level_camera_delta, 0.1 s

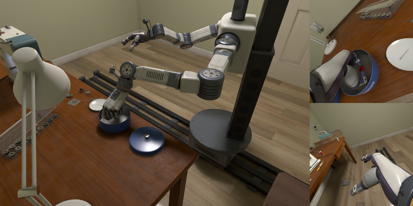R -175 553 1328, -72 57 -39, -48 0 88, 96, tips 15 -12 123, 24 105 124, 6 106 125, -10 40 66, -21 39 60. L -180 630 718, 0 100 0, 66 0 75, 8, tips 18 -30 107, 18 -62 108, 6 -45 65, -10 -41 58, -22 -42 52. Base. Camera 646, 0 61 80, 100 0 0

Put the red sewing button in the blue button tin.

R500500500t500500500i499500500r500500500l501500500 L500511500500500500492t500498498i501506498m500500500r500500500l500500500 B500500500
